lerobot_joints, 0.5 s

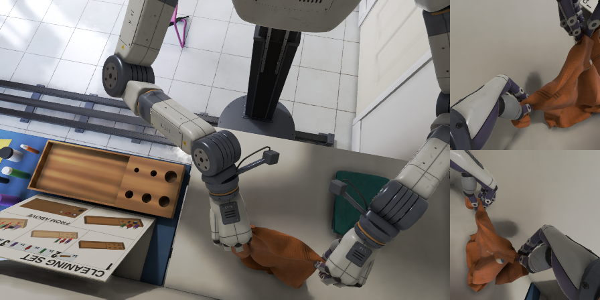R joints 43 24 -54 104 19 -65 39, 602 -17 275, 25 11 -96, 89 37 28, 0, tips 15 34 124, 22 48 125, 6 49 126, -12 47 122, -28 49 109. L joints 34 40 -41 99 36 -48 18, 629 178 240, 26 -11 -96, -88 39 -28, 0, tips 16 -37 125, 22 -51 126, 6 -52 126, -12 -47 122, -27 -49 109. Torso joints 850. Base. Camera 600 -39 893, -29 -8 -95, -19 98 -2
{"right_j1.pos": 43.1, "right_j2.pos": 24.1, "right_j3.pos": -54.4, "right_j4.pos": 103.7, "right_j5.pos": 18.6, "right_j6.pos": -64.6, "right_j7.pos": 38.6, "right_grip.pos": 0, "right_thumb_x.pos": 15.1, "right_thumb_y.pos": 34.4, "right_thumb_z.pos": 124.1, "right_index_x.pos": 21.6, "right_index_y.pos": 48.3, "right_index_z.pos": 125.0, "right_middle_x.pos": 5.5, "right_middle_y.pos": 48.7, "right_middle_z.pos": 126.3, "right_ring_x.pos": -12.5, "right_ring_y.pos": 46.9, "right_ring_z.pos": 122.1, "right_little_x.pos": -27.6, "right_little_y.pos": 49.1, "right_little_z.pos": 109.4, "left_j1.pos": 33.7, "left_j2.pos": 40.2, "left_j3.pos": -40.8, "left_j4.pos": 99.4, "left_j5.pos": 36.2, "left_j6.pos": -48.3, "left_j7.pos": 18.2, "left_grip.pos": 0, "left_thumb_x.pos": 16.3, "left_thumb_y.pos": -37.3, "left_thumb_z.pos": 125.1, "left_index_x.pos": 22.4, "left_index_y.pos": -51.3, "left_index_z.pos": 126.0, "left_middle_x.pos": 5.7, "left_middle_y.pos": -51.5, "left_middle_z.pos": 125.7, "left_ring_x.pos": -12.4, "left_ring_y.pos": -46.7, "left_ring_z.pos": 121.9, "left_little_x.pos": -27.1, "left_little_y.pos": -49.2, "left_little_z.pos": 109.4, "t1.pos": 849.6, "forward.pos": 0.0, "left.pos": 0.0, "turn_left.pos": 0.0}

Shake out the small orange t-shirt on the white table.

{"right_j1.pos": 33.1, "right_j2.pos": 24.3, "right_j3.pos": -58.2, "right_j4.pos": 108.6, "right_j5.pos": 10.0, "right_j6.pos": -68.0, "right_j7.pos": 44.3, "right_grip.pos": 0, "right_thumb_x.pos": 19.3, "right_thumb_y.pos": 69.9, "right_thumb_z.pos": 106.8, "right_index_x.pos": 18.1, "right_index_y.pos": 28.2, "right_index_z.pos": 114.8, "right_middle_x.pos": 4.9, "right_middle_y.pos": 36.2, "right_middle_z.pos": 119.0, "right_ring_x.pos": -12.4, "right_ring_y.pos": 47.3, "right_ring_z.pos": 122.0, "right_little_x.pos": -27.3, "right_little_y.pos": 49.2, "right_little_z.pos": 109.3, "left_j1.pos": 23.9, "left_j2.pos": 42.8, "left_j3.pos": -42.0, "left_j4.pos": 104.9, "left_j5.pos": 28.9, "left_j6.pos": -49.1, "left_j7.pos": 24.9, "left_grip.pos": 0, "left_thumb_x.pos": 20.1, "left_thumb_y.pos": -75.2, "left_thumb_z.pos": 105.4, "left_index_x.pos": 18.4, "left_index_y.pos": -30.4, "left_index_z.pos": 116.1, "left_middle_x.pos": 5.1, "left_middle_y.pos": -40.4, "left_middle_z.pos": 119.7, "left_ring_x.pos": -12.4, "left_ring_y.pos": -47.5, "left_ring_z.pos": 121.9, "left_little_x.pos": -27.1, "left_little_y.pos": -49.6, "left_little_z.pos": 109.4, "t1.pos": 849.9, "forward.pos": 0.0, "left.pos": -0.1, "turn_left.pos": 0.0}
